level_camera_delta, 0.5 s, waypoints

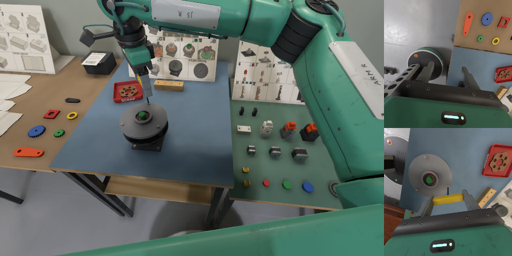R -142 302 417, 0 100 1, -48 -1 88, 71. L -439 250 213, 0 100 0, 13 0 99, 70. Base. Camera 486, 0 77 64, 100 0 0

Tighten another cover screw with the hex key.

R501502501500636501490 L500500500 B500500500
